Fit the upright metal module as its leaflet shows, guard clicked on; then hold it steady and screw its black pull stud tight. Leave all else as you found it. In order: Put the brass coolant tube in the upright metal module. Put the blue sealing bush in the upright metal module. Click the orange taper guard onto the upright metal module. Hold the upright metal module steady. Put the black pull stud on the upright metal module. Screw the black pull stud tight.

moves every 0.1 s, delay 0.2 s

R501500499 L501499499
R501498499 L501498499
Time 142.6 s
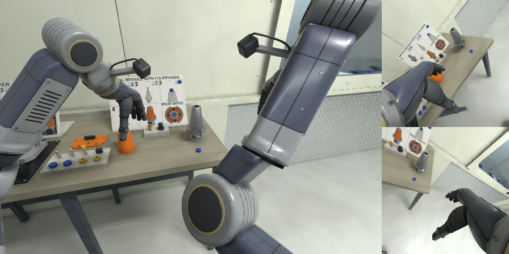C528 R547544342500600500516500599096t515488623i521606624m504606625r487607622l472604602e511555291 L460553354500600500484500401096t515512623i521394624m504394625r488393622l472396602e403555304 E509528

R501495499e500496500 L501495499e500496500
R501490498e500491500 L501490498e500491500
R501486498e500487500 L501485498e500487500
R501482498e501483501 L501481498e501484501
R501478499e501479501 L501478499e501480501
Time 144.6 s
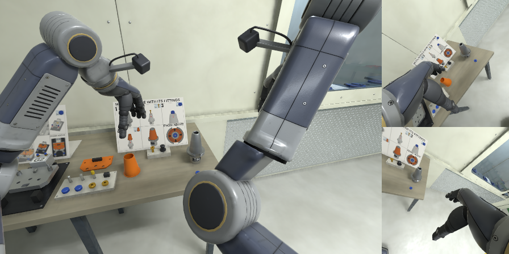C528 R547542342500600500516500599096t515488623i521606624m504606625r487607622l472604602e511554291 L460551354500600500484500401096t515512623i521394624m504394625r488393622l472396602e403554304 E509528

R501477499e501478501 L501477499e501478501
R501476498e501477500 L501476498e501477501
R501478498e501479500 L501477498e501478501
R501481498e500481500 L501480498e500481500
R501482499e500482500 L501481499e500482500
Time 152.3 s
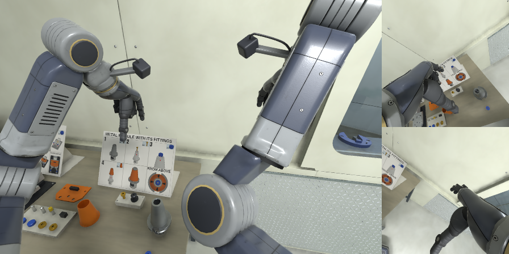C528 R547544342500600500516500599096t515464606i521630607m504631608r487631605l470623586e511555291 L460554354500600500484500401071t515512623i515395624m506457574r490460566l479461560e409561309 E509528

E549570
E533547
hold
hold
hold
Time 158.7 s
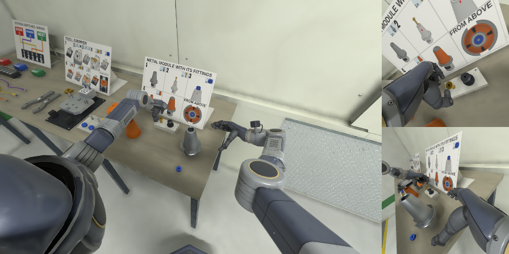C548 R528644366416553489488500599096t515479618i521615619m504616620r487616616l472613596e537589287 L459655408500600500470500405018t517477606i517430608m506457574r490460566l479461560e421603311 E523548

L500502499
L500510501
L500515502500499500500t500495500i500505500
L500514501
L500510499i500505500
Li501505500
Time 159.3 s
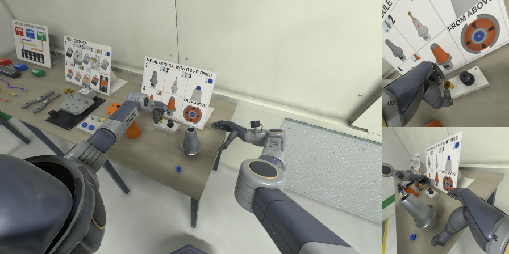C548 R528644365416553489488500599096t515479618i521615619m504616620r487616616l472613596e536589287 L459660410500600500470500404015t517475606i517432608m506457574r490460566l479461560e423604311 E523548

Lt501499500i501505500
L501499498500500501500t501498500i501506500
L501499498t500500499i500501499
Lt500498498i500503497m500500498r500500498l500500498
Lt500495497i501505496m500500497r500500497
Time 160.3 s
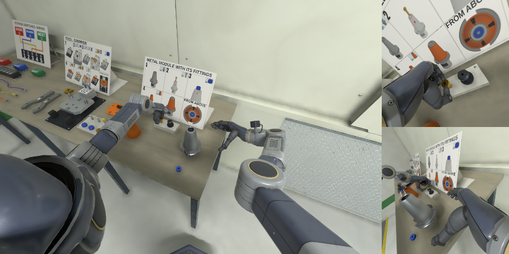C548 R528644365416553489488500599096t515479618i521615619m504616620r487616616l472613596e536589287 L459662409500600500471500404008t517470606i518437608m506457570r490460563l479460556e424604311 E523548

hold
Lm500500497r500499497l500500498
hold
Lm500500497r500499498l500499498
hold
L500495498m500499498r499499498
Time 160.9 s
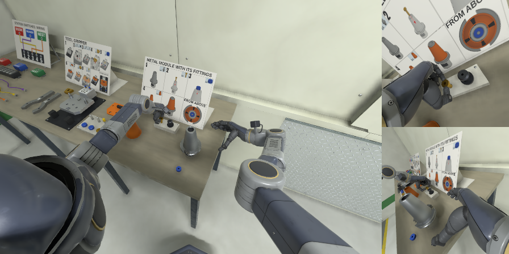C548 R528644365416553489488500599096t515479618i521615619m504616620r487616616l472613596e536589287 L459662409500600500471500404007t517470606i518437608m506457565r490459558l479460553e424604311 E523548

L500486498e495493503
L501477499
L501470498m500499499r500498499l500499499
L504464494500498500500
L510457487500497500500
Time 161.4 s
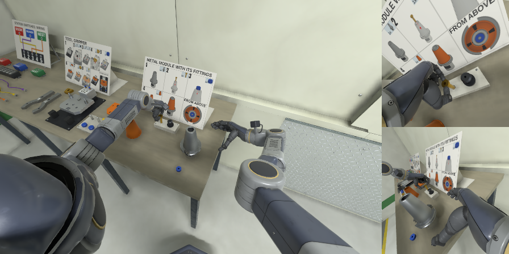C548 R528644365416553489488500599096t515479618i521615619m504616620r487616616l472613596e536589287 L459655409499600500471500404008t517470606i518437608m506456563r490458556l478459551e422602312 E523548

L517454481500497500500
L522456475499497500500e493492501
L526460469499497500500e494493502
L529465466500496500500e498495503
L531470464499496500500e502497504
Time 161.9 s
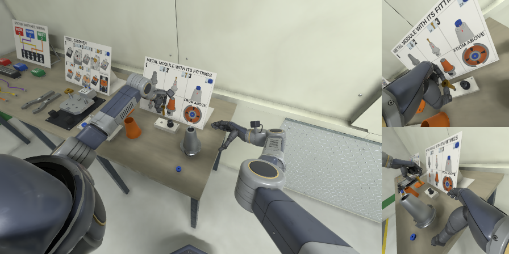C548 R528644365416553489487500599096t515479618i521615619m504616620r487616616l472613596e536589287 L466635402500600500475500403008t517470606i518437608m506455562r490457556l478458550e418599311 E523548

L533473462499497500500e506497507
L535476461499497500500e509497509
L535479460499497500500e512497511
L535483460499497500500e515497512
L534487461500497500500e518497513
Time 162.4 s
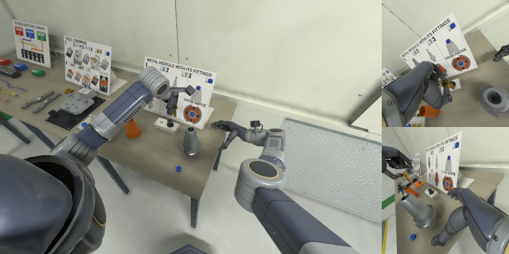C548 R528644365416553489487500599096t515479618i521615619m504616620r487616616l472613596e536589287 L482619383500600500482500402008t517469606i518437608m506455562r490457556l478458550e418597313 E523548

L530492466500497500500
L522499474
L514504483
L506505492
L502503497
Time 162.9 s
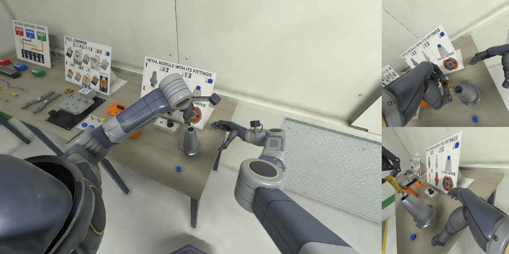C548 R527644366416553489488500599096t515479618i521615619m504616620r487616616l472613596e536589287 L498614364500600501487501401008t517469606i518437608m506455562r490457556l478458550e426597318 E523548

L501501499
hold
hold
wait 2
L499509498502500499500
L498518497504500498500
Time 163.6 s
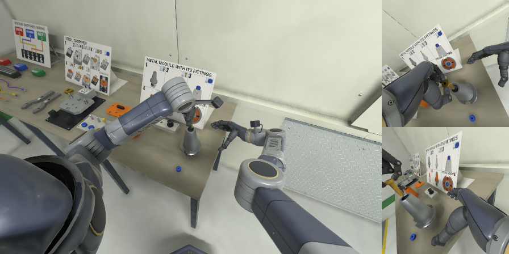C548 R528644366416553489488500599096t515479618i521615619m504616620r487616616l472613596e536589287 L499615363500600500487500401008t517469606i518437608m506455562r490457556l478458550e427598318 E523548

L498522496504500498500
L499521497e494511486
L501518499501500499500t500497499i502508496e496507490
L501514499e498506493
L501508498
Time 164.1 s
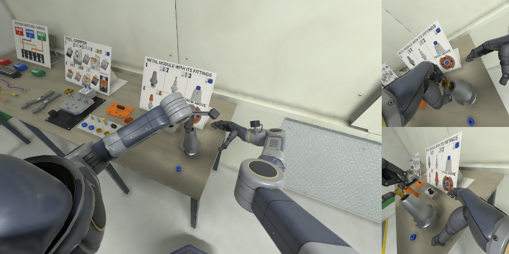C548 R528644366416553489488500599096t515479618i521615619m504616620r487616616l472613596e536589287 L498623363503600504487505401008t517469606i518437608m506455562r490457556l478458550e424605311 E523548

L500502499
hold
hold
hold
hold
hold
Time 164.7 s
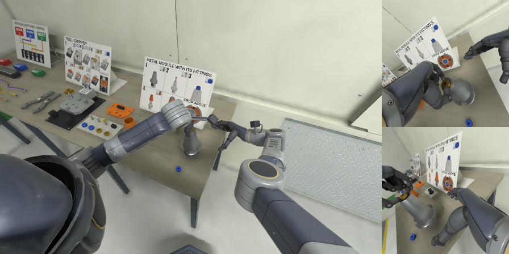C548 R528644366416553489488500599096t515479618i521615619m504616620r487616616l472613596e536589287 L498629363503600505487505401009t517470607i519438608m506455562r490457556l478458550e424606309 E523548

L501500499
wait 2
Li500506497
Lt500499499i500502499
Lt500501500i500499500
Lt500503500i501498500
Lt500504501i500497500
hold
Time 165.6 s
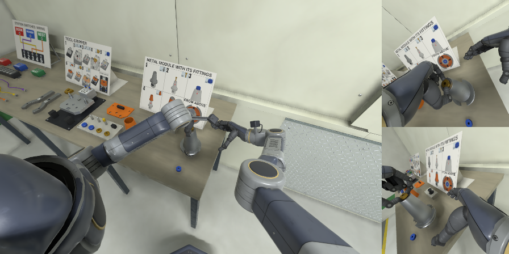C548 R528644366416553489488500599096t515479618i521615619m504616620r487616616l472613596e536589287 L499629363503600505487505401009t517470606i518436608m506455562r490457556l478458550e424606309 E523548

Lt500503501
L500500498
L500499497t499506500i500496500m500501502r500501501l500501501
L497496491500498500500t499506501i499496500m500501506r500501502l501503503
L493492483500495500500t499505500i499497499m500500507r500502506l500501504
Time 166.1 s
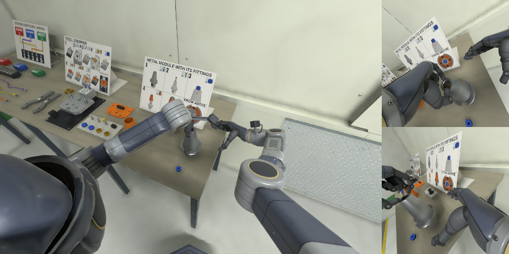C548 R528644366416553489488500599096t515479618i521615619m504616620r487616616l472613596e536589287 L499629363503600505487505401014t517473606i518433608m506455562r490457556l478458550e424606309 E523548

L488493469500492501500t500500499m500500506r500501504l501502504
L483498457499490501500t500498499m500500506r500502507l501501505e495510485
L479504452498488501500m500501505r500501505l501501504e493513478
L478512454498488501500l500500503e493516472
L482526465498488501500r500500502e492516468
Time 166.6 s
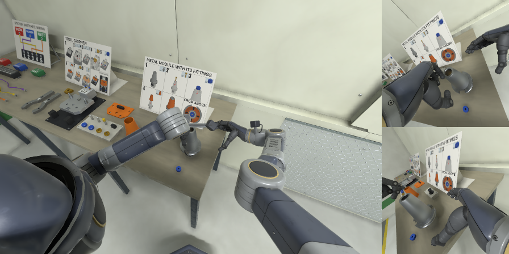C548 R528644365416553489488500599096t515479618i521615619m504616620r487616616l472613596e536589287 L493627350502600504498504400020t517478606i517430607m506456570r490459561l479461556e422610304 E523548

L487540479498488501500l500500501e493514469
L494548495498487501500e499511477
L500551507498488501500e506510487
L502549512499489501500e511510492
L502545511499489501500e513510494
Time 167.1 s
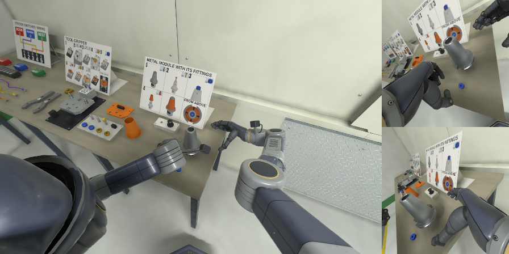C548 R528644366416553489488500599096t515479618i521615619m504616620r487616616l472613596e537589287 L485643336501600502521501402018t516477606i517430607m506457574r490460566l479461559e419618289 E523548

L502536506500493500500e510507496
L501525502500497500500e505504496
R500499498 L500514499e502502498
L500506499e501500500
hold
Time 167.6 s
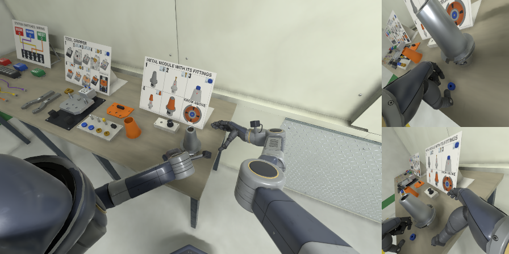C548 R528644366416553489488500599096t515479618i521615619m504616620r487616616l472613596e536589287 L485664341500600500536500407018t516477606i517430607m506457574r490460566l479461559e423622285 E523548

hold
hold
L500506499
L499513500t501496500i500504500
L499514499i500505500
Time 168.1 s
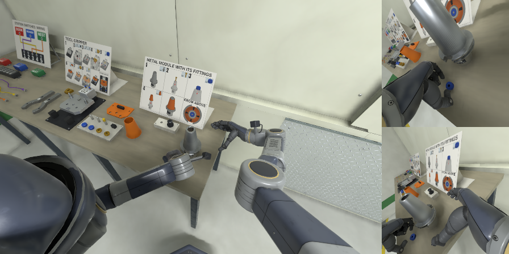C548 R528644366416553489488500599096t515479618i521615619m504616620r487616616l472613596e536589287 L486667341500600500536500407018t516477606i517430607m506457574r490460566l479461559e423622285 E523548

L500511499t501496500
L500506499t500497500i500505500
Li500505500
Lt500498500
Lt500501500i500501499
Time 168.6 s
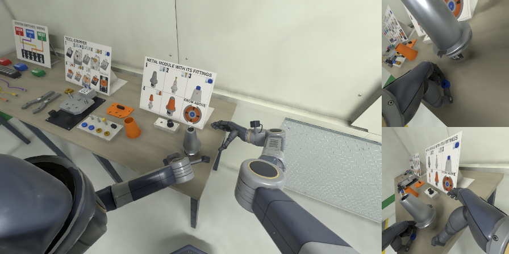C548 R528644366416553489488500599096t515479618i521615619m504616620r487616616l472613596e536589287 L485673342500600500536500407011t517472606i518436608m506457574r490460566l479461559e423622284 E523548

Lt500498499i500502498m500500498r500500498l500499499
Lt500496498i501505497m500500497r500500497l501500497
Lm500500497l501499497
Lt501494498i501507498m500500497r500500497
Lm500500497r500500497l501499498
Lm500500497l500500498
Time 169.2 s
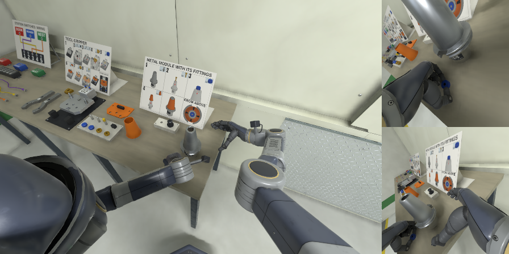C548 R528644366416553489488500599096t515479618i521615619m504616620r487616616l472613596e536589287 L485673342500600500536500407009t517471606i518437607m506456572r490460564l479461557e423622284 E523548

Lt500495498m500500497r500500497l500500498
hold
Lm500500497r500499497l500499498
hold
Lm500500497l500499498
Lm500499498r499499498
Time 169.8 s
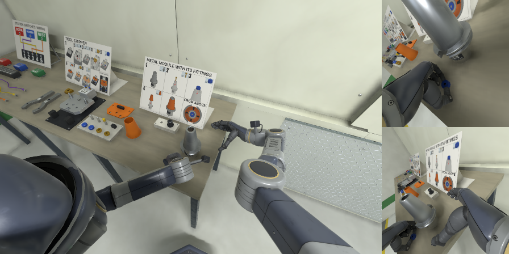C548 R528644366416553489488500599096t515479618i521615619m504616620r487616616l472613596e536589287 L485673342500600500536500407009t518471606i518436608m506456566r490460559l479460553e423622284 E523548

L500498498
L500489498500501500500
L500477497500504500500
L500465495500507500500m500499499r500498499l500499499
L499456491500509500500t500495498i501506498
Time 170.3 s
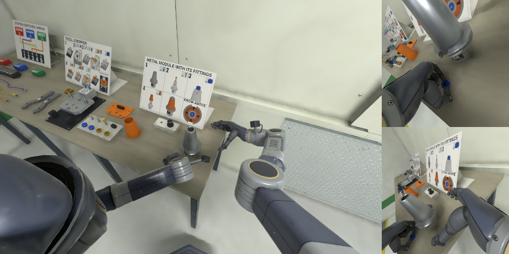C548 R528644366416553489488500599096t515479618i521615619m504616620r487616616l472613596e536589287 L485671341500600500535500406009t518471606i518436608m506455563r490458556l478459551e422622284 E523548

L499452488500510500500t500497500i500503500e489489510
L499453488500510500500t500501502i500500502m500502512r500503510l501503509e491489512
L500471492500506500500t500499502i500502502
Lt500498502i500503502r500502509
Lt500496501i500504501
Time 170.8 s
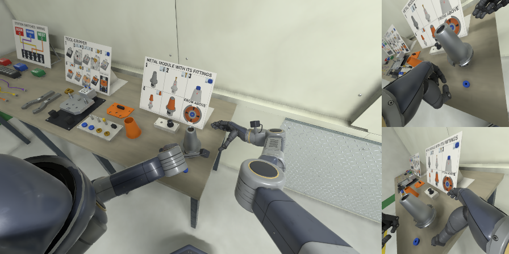C548 R528644366416553489488500599096t515479618i521615619m504616620r487616616l472613596e537589287 L485648337500600500520500402000t518464605i519445606m506455564r490458557l478459552e417617288 E523548

L500499499t500501500i500499500
L499498494500497500500t499510500i498486500
L497499489500494500500t499513500i498483499
L500505486500490500500t499511501i498486500
L505512487501487500500t500506501
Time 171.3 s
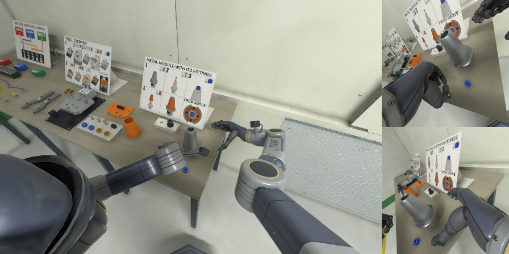C548 R528644366416553489488500599096t515479618i521615619m504616620r487616616l472613596e536589287 L484646336500600500520500402000t518465606i519444608m506457574r490460566l479461560e417617288 E523548

L510518493500485500500t500503500
L512521502500484501500
L512522507500483501500
L511522509500483500500
L510520510501485500500
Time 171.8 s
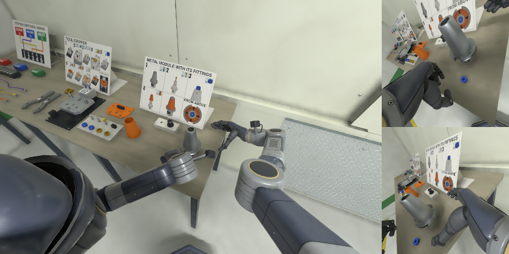C548 R528644366416553489488500599096t515479618i521615619m504616620r487616616l472613596e537589287 L487653332500600500543500410018t517477607i517430608m506457574r490460566l479461560e427624285 E523548

L509518511501486500500
L507515510500489500500
L505512508500493500500
L503508505
L501505501501499500500
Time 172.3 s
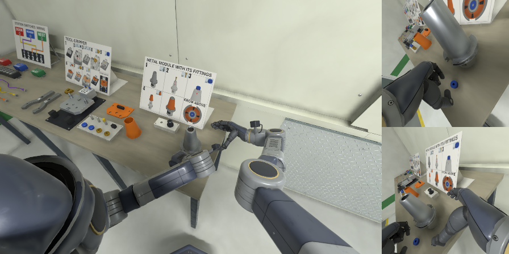C548 R528644366416553489488500599096t515479618i521615619m504616620r487616616l472613596e536589287 L492663338500600500565500424018t517477607i517430608m506457574r490460566l479461560e440628286 E523548

hold
hold
hold
L500507500e498499501
L499514500t500496500i500504500e498500499
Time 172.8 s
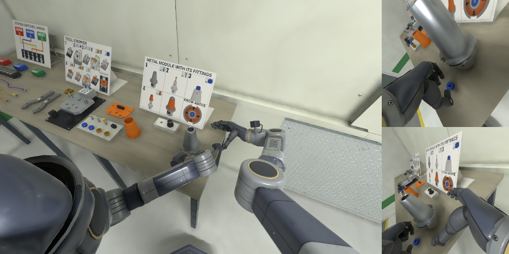C548 R528644366416553489488500599096t515479618i521615619m504616620r487616616l472613596e536589287 L493667340500600500569500427018t517477607i517430608m506457574r490460566l479461560e441628287 E523548

L499515499t501495500i501505500
L500511499i501505500
L500505499t500497500i500505500
L500501498i500505500
L500500498i500501500
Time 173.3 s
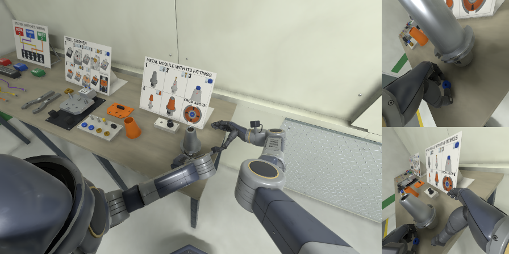C548 R528644366416553489488500599096t515479618i521615619m504616620r487616616l472613596e536589287 L493673340500600500568500427012t518473607i518434608m506457574r490460566l479461560e441628286 E523548

Lt500501499i500502499m500500499
Lt501498498i501503498m500500497r500500498l500500498
Lt501496498i501505497r500500497l501500497
Lm500500497
Lt500494498i501506498m500500497r500500497l501499497
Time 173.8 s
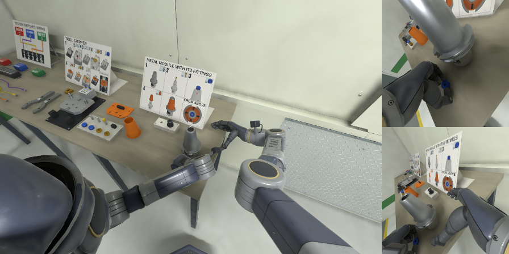C548 R528644366416553489488500599096t515479618i521615619m504616620r487616616l472613596e536589287 L493673340500600500568500427011t517472606i518437608m506457573r490460566l479461559e441628285 E523548

Lt500496499m500500497r500500497
Lt500498499i501504499m500500497l500500498
Lt500499499m500500497r500500497l500500498
Lt500498499i500504499r500499498
Lt500499499m500499498l500499499
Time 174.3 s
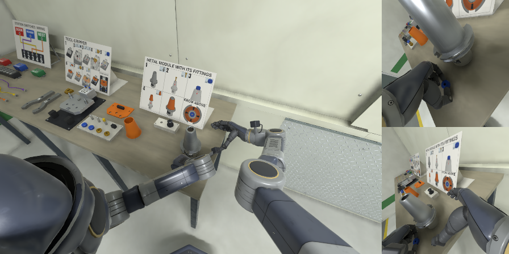C548 R528644366416553489488500599096t515479618i521615619m504616620r487616616l472613596e536589287 L493673340500600500568500427009t518471607i518437608m506457569r490460561l479460555e441628285 E523548

Lm500499500
hold
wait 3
L499500499
hold
hold
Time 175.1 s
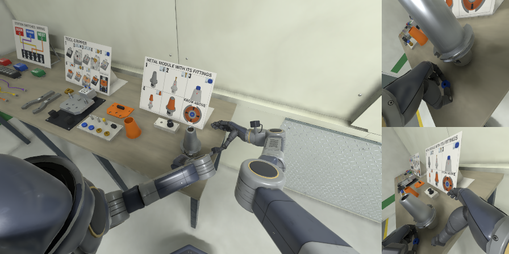C548 R528644366416553489488500599096t515479618i521615619m504616620r487616616l472613596e536589287 L493673340500600500568500427010t518471606i518437608m506456567r490459559l479460554e441628285 E523548

hold
L500489498500503500500
L499476497500508500500
L497464495500512500500e487496503
L495457492500516500500e483494506
L494453490500518500500t500498499e481492506
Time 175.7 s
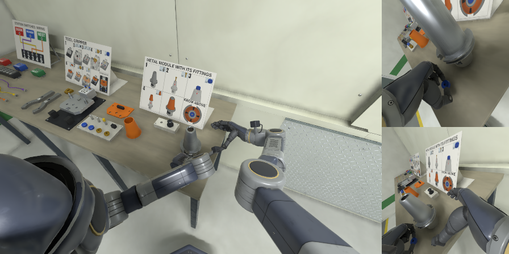C548 R528644366416553489488500599096t515479618i521615619m504616620r487616616l472613596e536589287 L492670339500600500566500425010t518471607i518437608m506456567r490459559l479460554e439628285 E523548

L493453489500518500500r500499500e482491508
L493453490500518500500t500497498i501505498m500500498r500499499l500499499e484489512
L494453495500518500500t500496498r500499498l500499498e488488517
L499456507500518500500i501506497m500500497e494485525
L505462520500518500500t500495497i501507497r500499498e497481531
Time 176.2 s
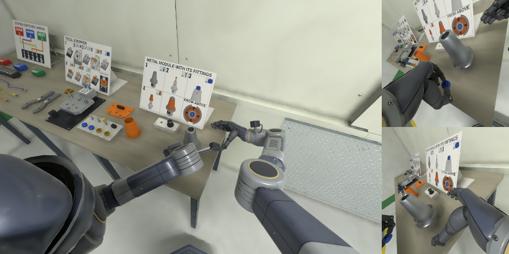C548 R528644366416553489487500599096t515479618i521615619m504616620r487616616l472613596e536589287 L489643335500600500536500407010t518471607i518437608m506456566r490458559l478459553e430623289 E523548

L511473532500518500500t500496498i501506498
L515484540500518500500i501505498l500500499
L517492541500517500500t500497498i501504498
L516497538500515500500i501505498
L513500530501509499500t500496498i501506498e501488515
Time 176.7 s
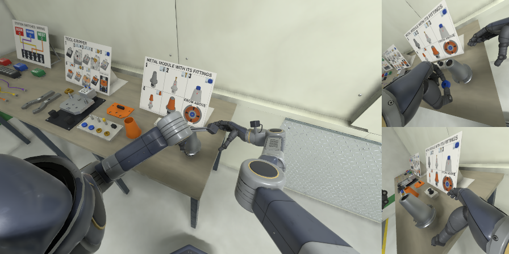C548 R528644366416553489488500599096t515479618i521615619m504616620r487616616l472613596e536589287 L492626348500600500502500400009t518471607i518437608m506456564r490457556l478459551e428614303 E523548

L510501522501504499500t500495497m500499499e502491511
L505503512i501507497
L502504503t501496497i501506497
Lt501497498i501505498
L500501498t500499499i500503499m500501501l501500501
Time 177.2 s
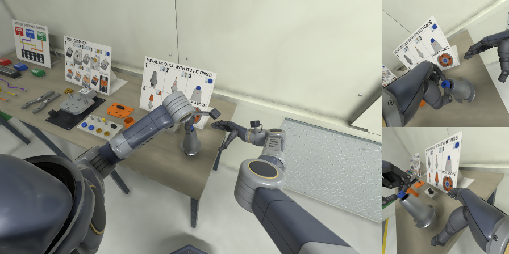C548 R527644365416553489488500599096t515479618i521615619m504616620r487616616l472613596e536589287 L499626363500600499486499401010t517471607i518437608m506455563r490457556l478459551e429608310 E523548

Lm500501502r500501501
Lm500501503r500501502l501501502
Lt500499498
L501501498
L501502498
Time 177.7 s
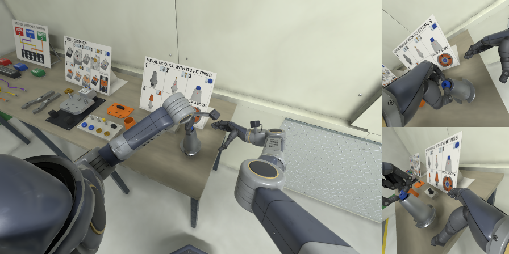C548 R528644366416553489488500599096t515479618i521615619m504616620r487616616l472613596e536589287 L499627363500600500487500401009t518471607i518437608m506456564r490458557l479459552e429609310 E523548

hold
L501501499
L501502499
L501503498
Lt500498500i501504499m500500501r500500501l500500501
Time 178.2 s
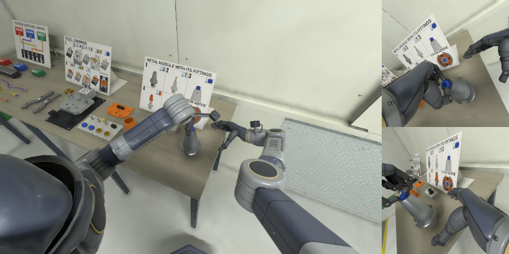C548 R528644366416553489488500599096t515479618i521615619m504616620r487616616l472613596e536589287 L499628363500600500487500401010t518471606i518437608m506456566r490458558l479460553e429609309 E523548

hold
Lt500498499
hold
L500499499
L500496499
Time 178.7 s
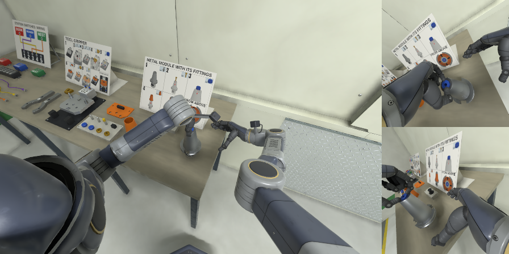C548 R528644366416553489488500599096t515479618i521615619m504616620r487616616l472613596e536589287 L499629363500600500487500401009t518471607i518438608m506456566r490458559l479460554e429610309 E523548

L500493499
L501494499497500499500
L501497500493500498500
L500499500490500497500
L500499500489500497500
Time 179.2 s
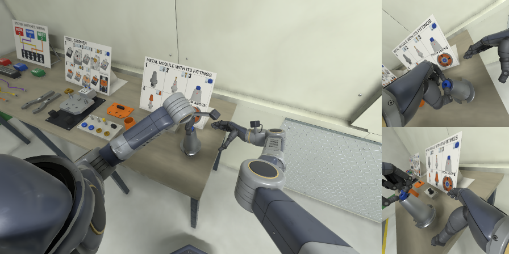C548 R528644366416553489488500599096t515479618i521615619m504616620r487616616l472613596e536589287 L499627363501600498487498401009t518471607i518438608m506456567r490458559l479460554e429609310 E523548

L500499500491500498500
L500499499494500499500
hold
hold
hold
